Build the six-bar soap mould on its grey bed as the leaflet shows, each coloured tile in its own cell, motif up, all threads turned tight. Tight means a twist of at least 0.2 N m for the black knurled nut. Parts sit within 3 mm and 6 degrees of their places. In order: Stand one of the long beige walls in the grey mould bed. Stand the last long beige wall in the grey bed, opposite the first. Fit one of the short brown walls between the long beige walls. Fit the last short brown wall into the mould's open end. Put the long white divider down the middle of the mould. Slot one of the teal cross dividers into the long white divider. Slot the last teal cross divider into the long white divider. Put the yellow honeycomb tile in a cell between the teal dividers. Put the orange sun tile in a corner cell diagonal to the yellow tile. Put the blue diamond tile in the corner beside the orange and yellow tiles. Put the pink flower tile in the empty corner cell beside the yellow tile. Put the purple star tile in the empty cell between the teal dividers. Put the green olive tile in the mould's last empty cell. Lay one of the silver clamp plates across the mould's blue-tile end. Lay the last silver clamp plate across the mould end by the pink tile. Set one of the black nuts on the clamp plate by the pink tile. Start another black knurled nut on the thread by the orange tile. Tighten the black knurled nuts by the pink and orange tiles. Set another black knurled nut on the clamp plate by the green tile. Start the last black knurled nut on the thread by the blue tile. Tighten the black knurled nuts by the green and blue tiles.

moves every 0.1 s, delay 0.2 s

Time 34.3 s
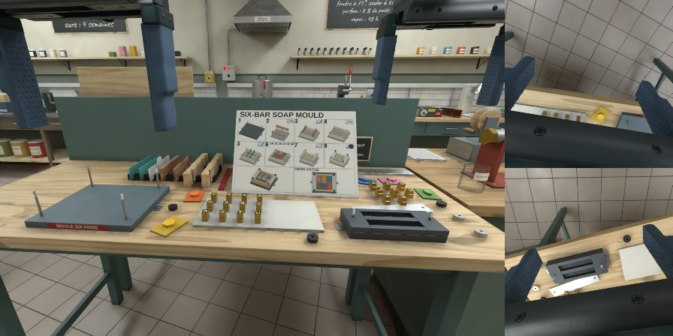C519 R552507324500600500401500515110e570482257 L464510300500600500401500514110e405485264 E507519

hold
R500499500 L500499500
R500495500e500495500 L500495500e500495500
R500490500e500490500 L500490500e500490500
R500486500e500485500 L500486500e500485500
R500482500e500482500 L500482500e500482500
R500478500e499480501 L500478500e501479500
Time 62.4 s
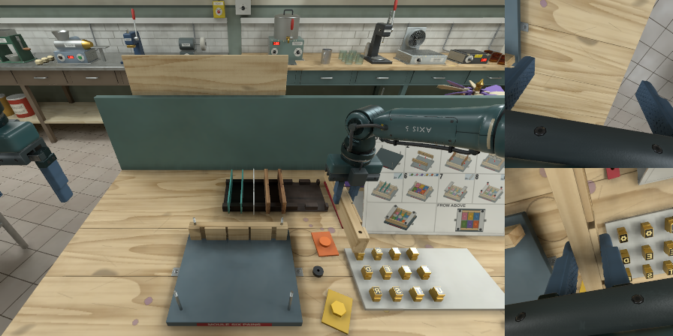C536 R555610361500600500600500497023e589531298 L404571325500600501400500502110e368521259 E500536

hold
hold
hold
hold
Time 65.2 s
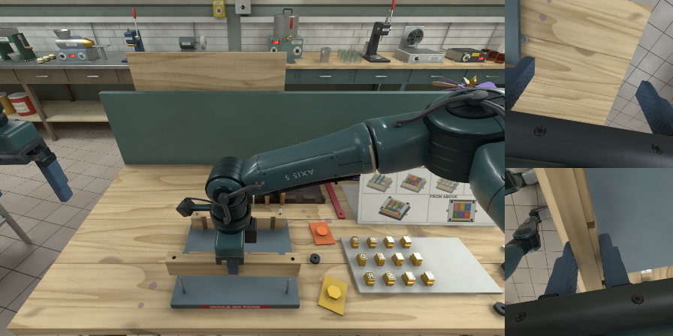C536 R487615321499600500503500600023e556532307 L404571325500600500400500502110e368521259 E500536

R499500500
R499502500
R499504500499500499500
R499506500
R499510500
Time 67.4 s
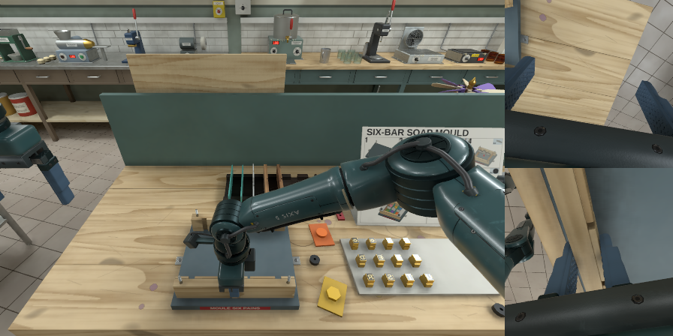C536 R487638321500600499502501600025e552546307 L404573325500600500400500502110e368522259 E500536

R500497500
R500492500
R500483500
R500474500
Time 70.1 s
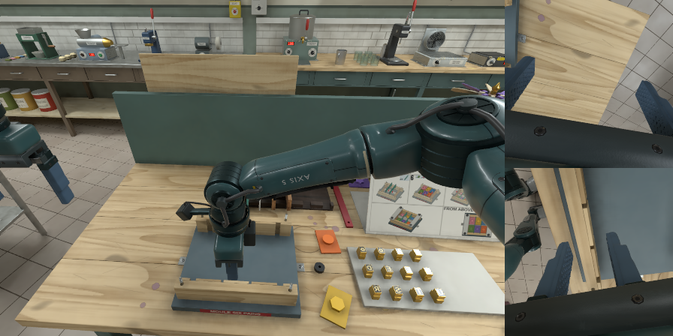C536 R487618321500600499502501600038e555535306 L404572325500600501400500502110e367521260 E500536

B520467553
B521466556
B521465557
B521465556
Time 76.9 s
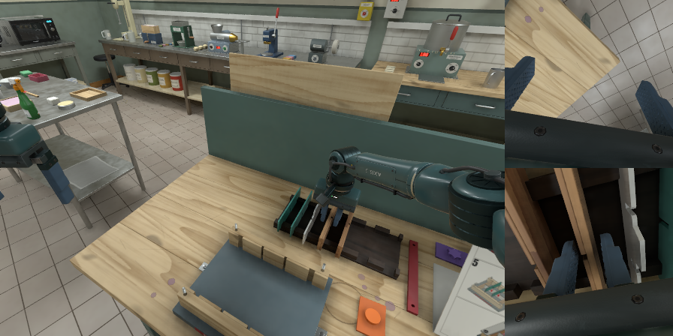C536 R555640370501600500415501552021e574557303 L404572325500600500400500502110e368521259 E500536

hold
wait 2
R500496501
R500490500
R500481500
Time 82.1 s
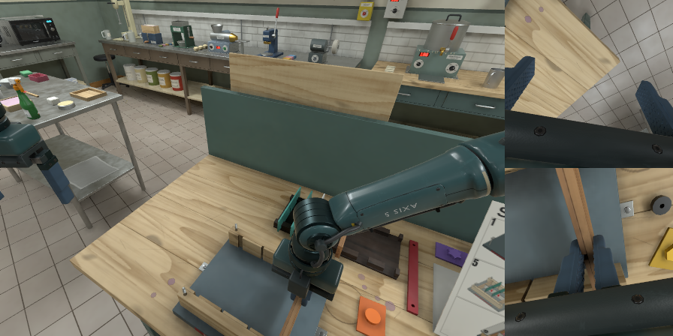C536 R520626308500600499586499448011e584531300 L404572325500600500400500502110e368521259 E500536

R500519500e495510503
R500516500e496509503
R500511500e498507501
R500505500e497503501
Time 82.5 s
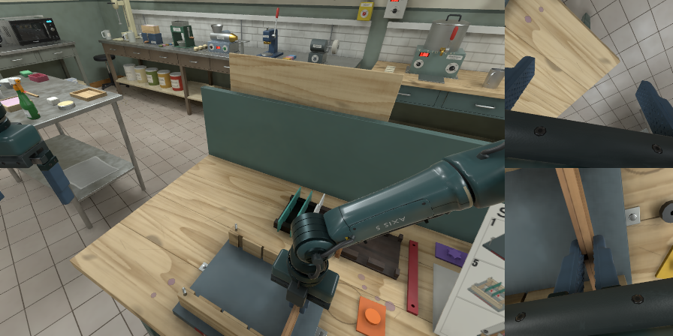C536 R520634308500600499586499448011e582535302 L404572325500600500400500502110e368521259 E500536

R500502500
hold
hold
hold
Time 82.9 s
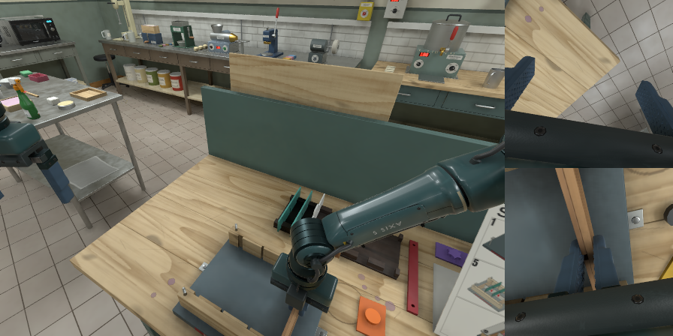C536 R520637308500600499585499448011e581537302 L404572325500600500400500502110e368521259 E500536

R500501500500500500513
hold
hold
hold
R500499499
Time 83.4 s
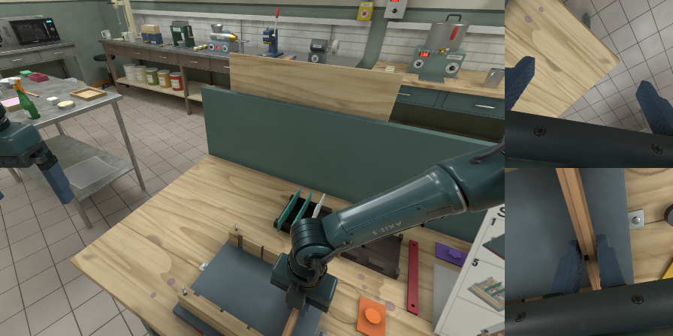C536 R520637308500600499585500448022e581537302 L404572325500600500400500502110e368521259 E500536

R500495499
R500489500
R500480500
R500472500
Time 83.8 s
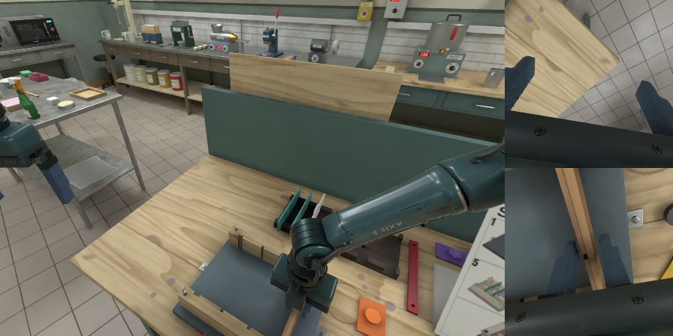C536 R520636308500600499585499448024e581537302 L404572325500600500400500502110e368521259 E500536

R500468500
R500470500
R501477500
R500485500e502489497
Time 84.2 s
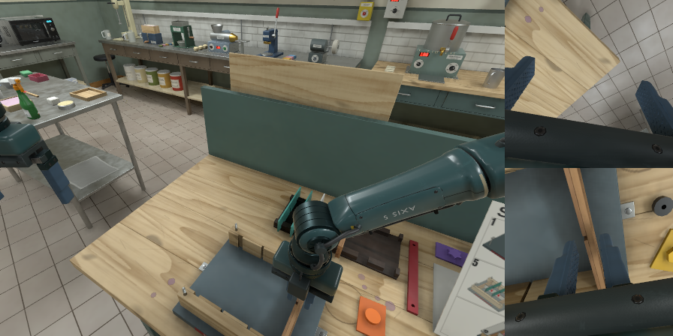C536 R520625308500600499585500448024e584531300 L404572325500600500400500502110e368521259 E500536

R500493500
hold
hold
hold
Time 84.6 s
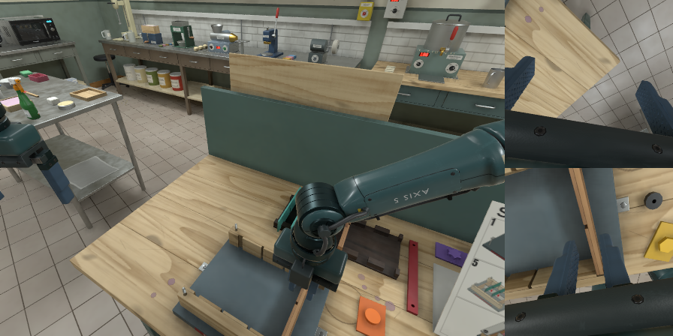C536 R520618308500600499585500448024e585526299 L404572325500600500400500502110e368521259 E500536

B500502500
B501506500
B503512500
B505519500
B507525500
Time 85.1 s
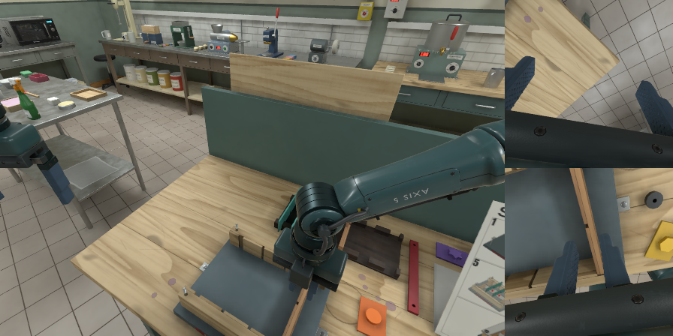C536 R520618308500600499585500448024e585526299 L404572325500600500400500502110e368522259 E500536

R499500500 B507529500
B508532500
B509534500
B509535500
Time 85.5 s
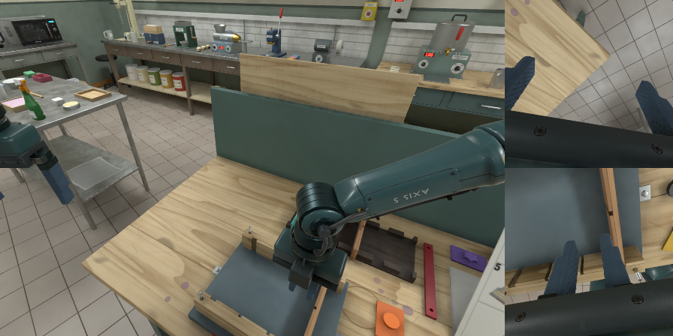C536 R520618308500600499585500448024e585526299 L404572325500600500400500502110e368521259 E500536

B509534500
B508532500
B508530500
B506526499
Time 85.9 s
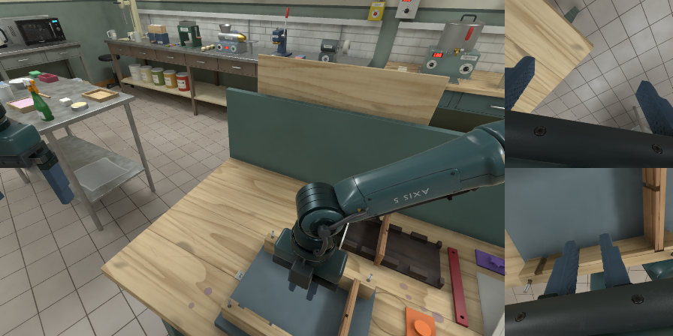C536 R520618308500600499585499448024e585526298 L404573325500600500400500502110e368521259 E500536

B505521499
B504515500
B503509501
hold
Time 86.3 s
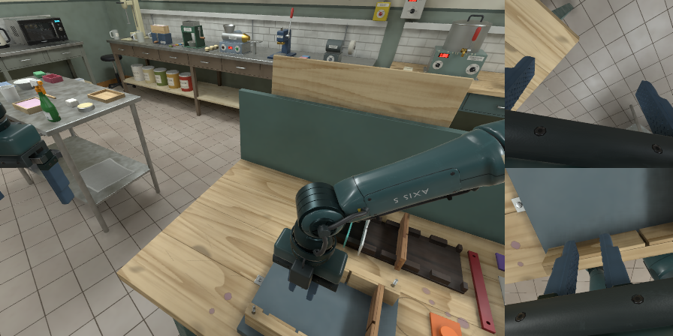C536 R520618308500600499585499448024e585526298 L404573325500600500400500502110e368521259 E500536

hold
hold
hold
hold
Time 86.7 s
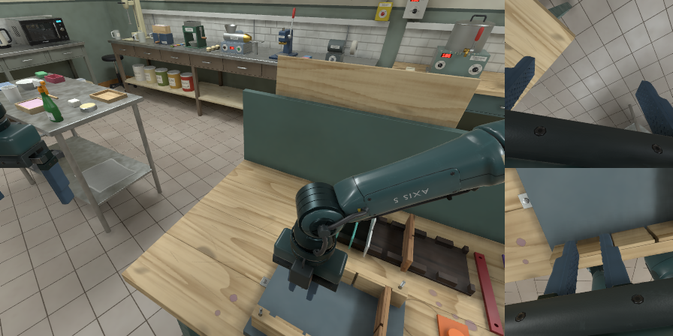C536 R520618308500600499585499448024e585526299 L404572325500600500400500502110e368521259 E500536

R505499503500500500508
R513499507
R523499513
R532500518
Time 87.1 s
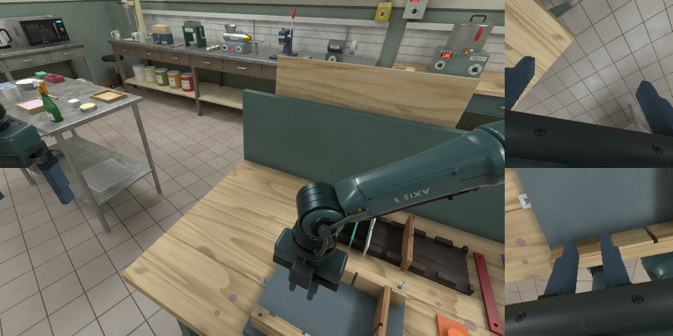C536 R521618308500600499585500448025e586526298 L404573325500600500400500502110e368522259 E500536

R542500524
R549500528
R552500530e531509478
R553501530e529512478
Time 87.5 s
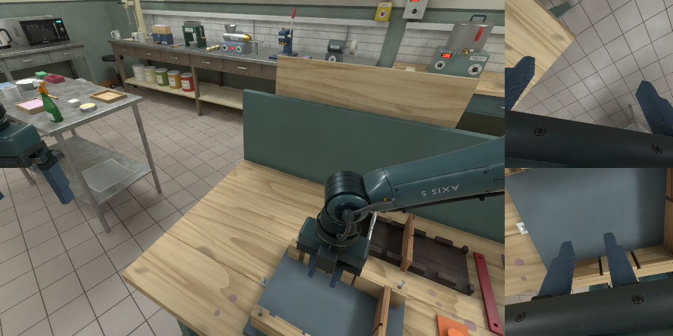C536 R534618316500600499585500448032e596527292 L404572325500600500400500502110e368522259 E500536

R553501530
R553501530
R553500531
R554500531
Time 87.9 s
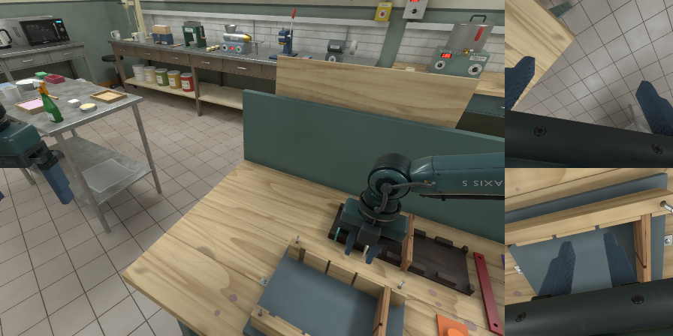C536 R557618328500600499585500448032e608531283 L404572325500600501400500502110e368522259 E500536

R554500531
R553501530
R550502529
R545505527
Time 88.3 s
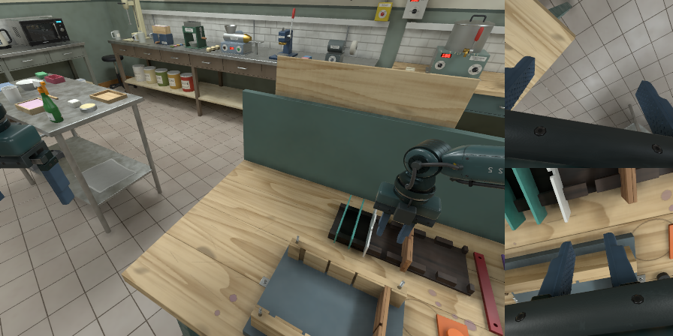C536 R581619341500600499585499448032e612534279 L404573325500600500400500502110e368522259 E500536

R536511522
R525516515501500500500
R514520509
R507520505
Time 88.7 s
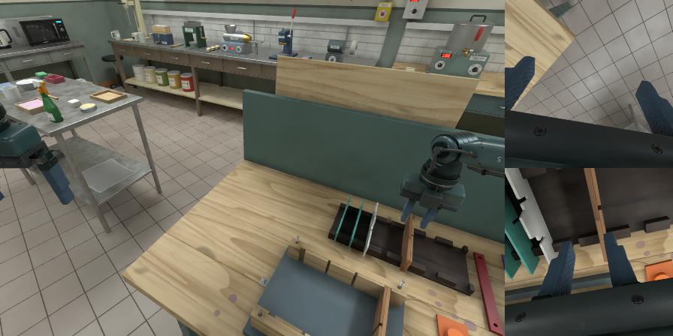C536 R601621351500600499585499448032e610539282 L404573325500600500400500502110e368522259 E500536

R502515502
R500510500
R499505500e498499502
hold
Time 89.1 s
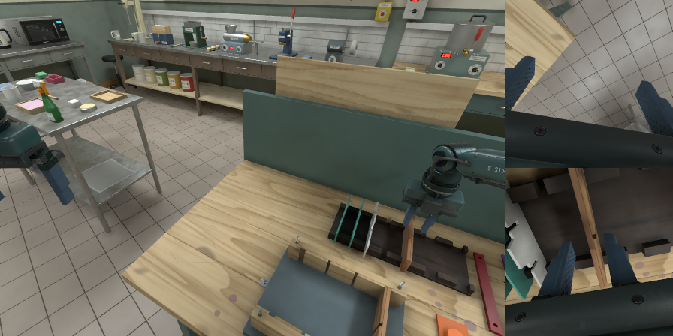C536 R605629354500600499585500448032e607544285 L404573325500600500400500502110e368522259 E500536

hold
hold
hold
hold
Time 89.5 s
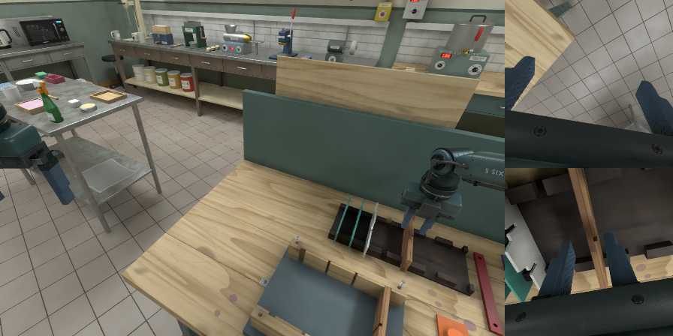C536 R605630354500600500585500448032e607544286 L404573325500600500400500502110e368522259 E500536

hold
R501500500
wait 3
R500503499
R500506498
R500509497
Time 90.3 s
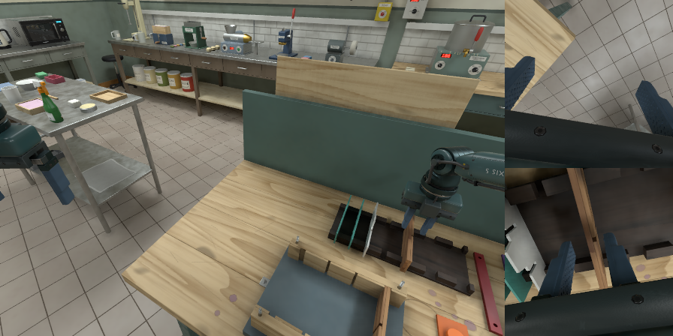C536 R605630354500600500585500448032e607544285 L404573325500600500400500502110e368522259 E500536

R500511497
R500512498
R500513500
R500513500
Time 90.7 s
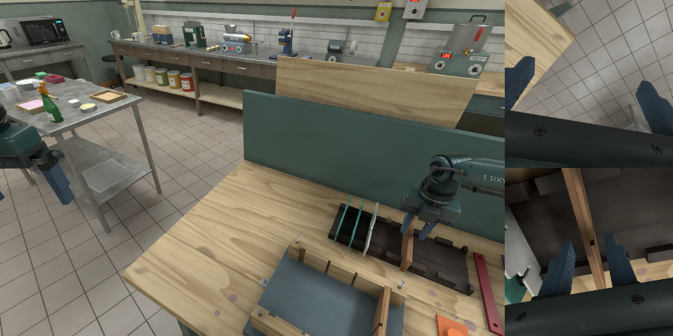C536 R605634352500600499585499448032e607546285 L404573325500600500400500502110e368522259 E500536

R500511500
R500508500
R500505500
R500503500
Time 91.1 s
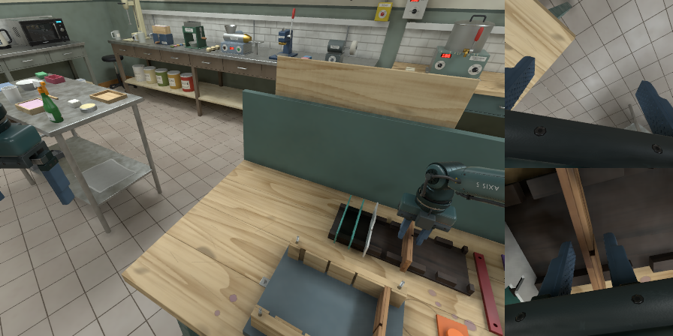C536 R605639352500600499585499448032e605549286 L404573325500600500400500502110e368522259 E500536

hold
hold
R499500500500499500468
hold
R500500500
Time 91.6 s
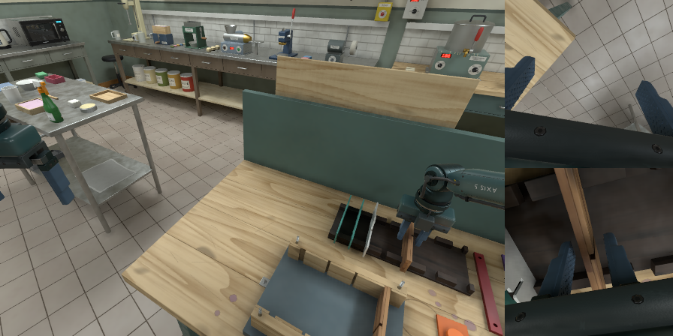C536 R605640352500600500585499448032e605550287 L404573325500600500400500502110e368522259 E500536

hold
hold
hold
hold
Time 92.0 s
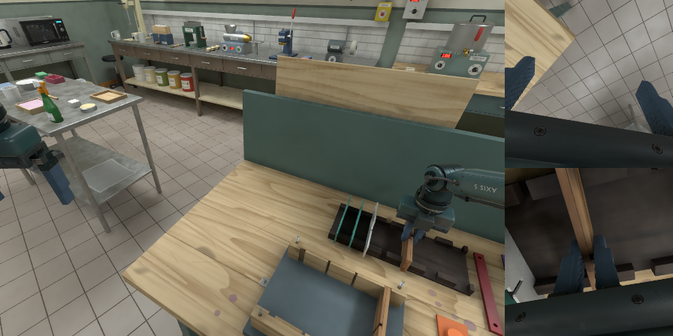C536 R605640352500600500586500449011e605550287 L404573325500600500400500502110e368522259 E500536

hold
R500495500
R500489500
R500480500
R501472500
R500464500
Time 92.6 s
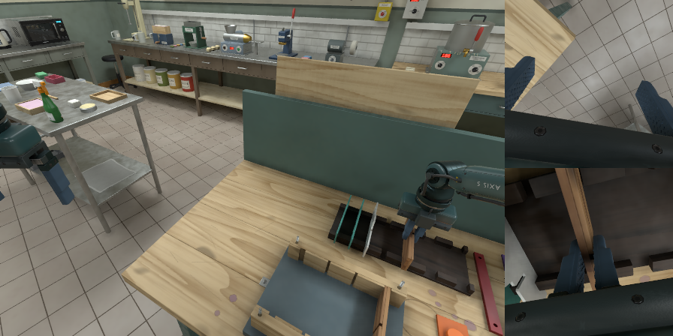C536 R605637352500600500586499449011e606548286 L404573325500600500400500502110e368522259 E500536

R498459499
R493460497
R485465494
R473474489499500500500e504481493
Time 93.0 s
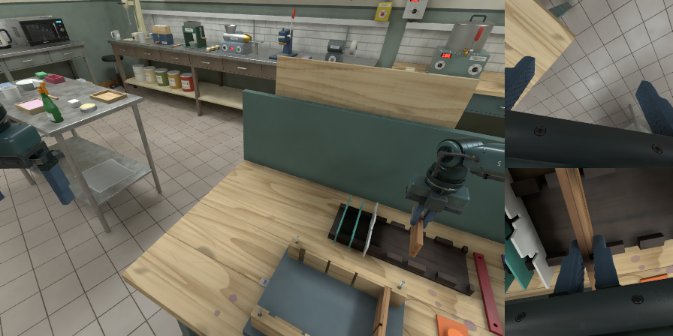C536 R605622352500600500586500449011e609541283 L404573325500600500400500502110e368522259 E500536

R462483485
R450491481
R442497479
R438500477
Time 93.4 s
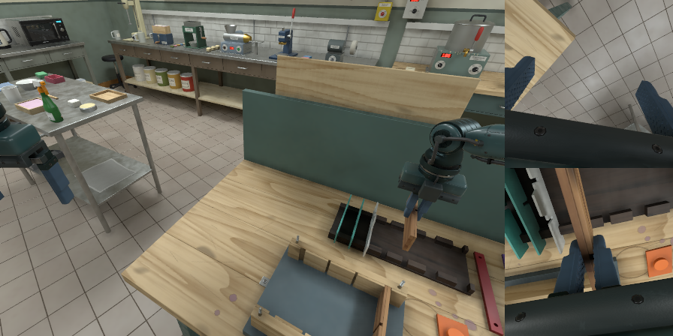C536 R591611348500600499586499448011e611533280 L404572325500600500400500502110e368521259 E500536

R437501477
R437501477e482490516
R438500477e477489519
R437500476e475493520
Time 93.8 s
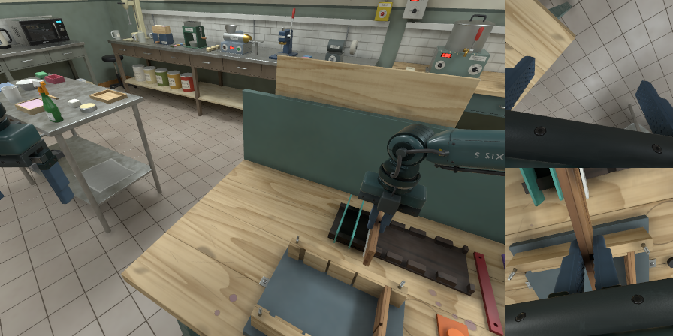C536 R564611338500600499586500449011e608530282 L404572325500600500400500502110e368521259 E500536

R438501476500500500500
R440502478
R445504480
R455510483
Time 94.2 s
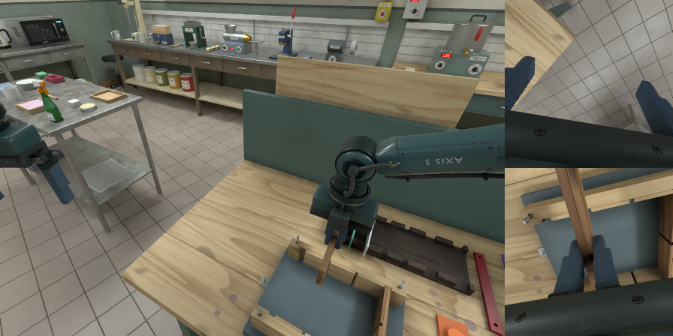C536 R537612329500600499586499449011e597527291 L404572325500600500400500502110e368521259 E500536

R467516487
R480519493
R490519497
R496515499
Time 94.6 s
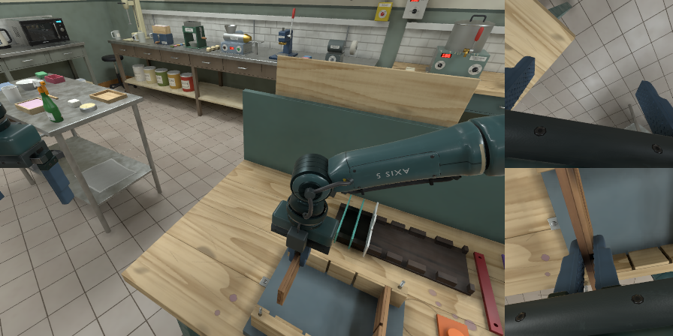C536 R520617322500600499586499449011e584529300 L404572325500600500400500502110e368521259 E500536

R499511499
hold
hold
hold
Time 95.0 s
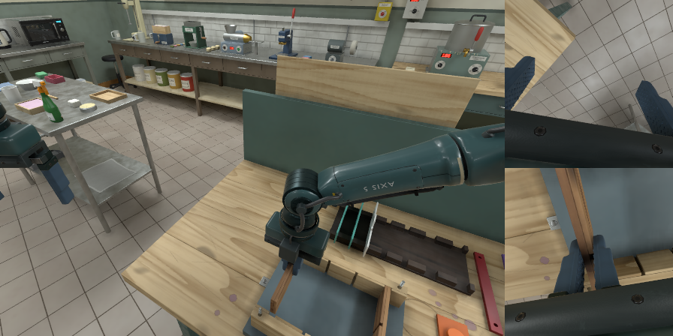C536 R518623322500600499586500449011e581532301 L404572325500600500400500502110e368521259 E500536

R500501501500501500500
R500503501
R500505500
R500506500e497500501
R500509500
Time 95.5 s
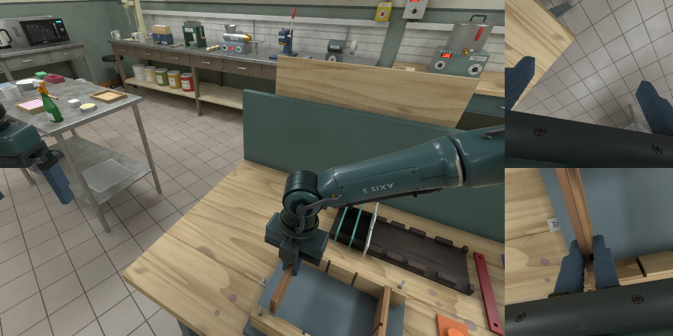C536 R518624322500600499585500448011e581533302 L404572325500600500400500502110e368521259 E500536

R500513500
R500518500
R500520500
R500519500
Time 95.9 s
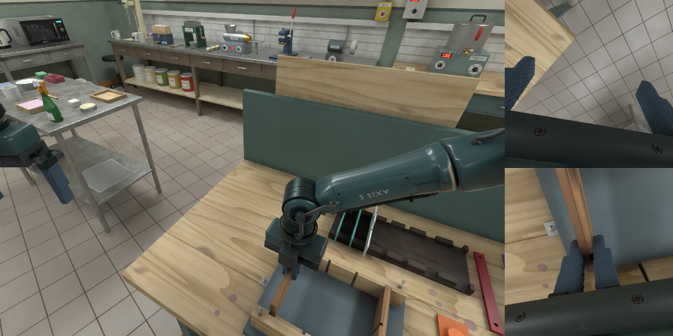C536 R518628322500600499585500448011e580534302 L404572325500600500400500502110e368521259 E500536

R500516500
R500511500
R500506500
hold
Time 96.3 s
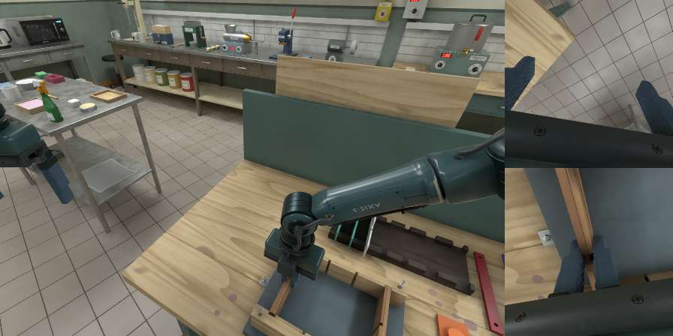C536 R518636322500600499585500448011e578539303 L404572325500600500400500502110e368521259 E500536

R500501500
hold
hold
R500501500500500500513
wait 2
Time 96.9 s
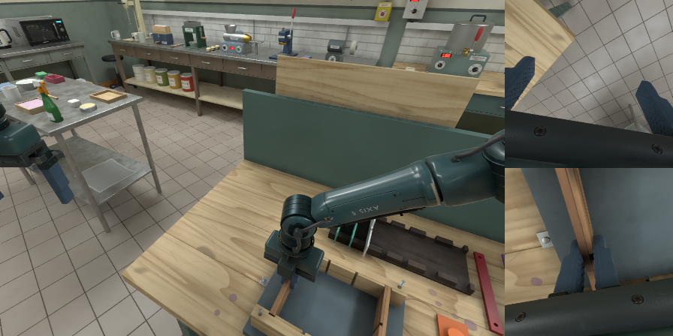C536 R518637322500600499585500448011e578541303 L404572325500600500400500502110e368521259 E500536

hold
R500497500
R500493500
R500485500
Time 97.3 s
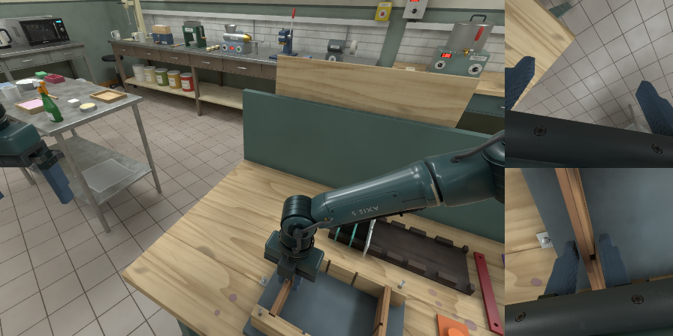C536 R518637322500600499585500448024e578541303 L404572325500600500400500502110e368521259 E500536

R500477500
R503472502
R509469505
R517471511e517481491
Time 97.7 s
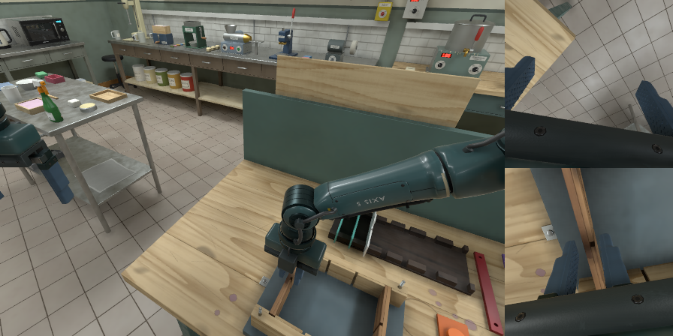C536 R518629322500600499585500448024e579537303 L404572325500600500400500502110e368521259 E500536

R527479518
R538488526
R546495531
R552498535
